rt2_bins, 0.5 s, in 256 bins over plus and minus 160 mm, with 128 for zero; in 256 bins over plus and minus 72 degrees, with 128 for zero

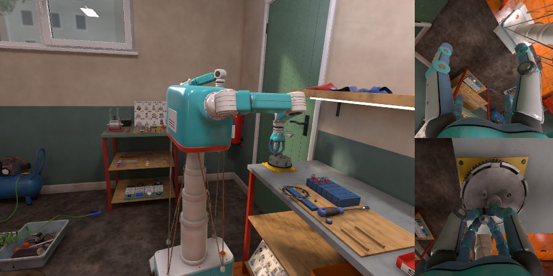R 485 -77 88, 0 0 -100, -81 -59 0, 12, tips 0 -12 122, 13 0 122, 0 13 122, -12 0 122. L 299 363 330, 0 0 -100, 0 -100 0, 126, tips 0 73 123, 73 0 123, 0 -73 123, -73 0 123. Base. Camera -366 -1096 482, 36 90 -24, 93 -36 3

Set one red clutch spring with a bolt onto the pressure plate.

0 128 129 126 128 128 128 255 128 128 128 128 128 128 129 127 128 128 128 128 128 128 128 128 128 128 0 128 128 128 128 128 128 128 128 128 128 128 128 128 128 128
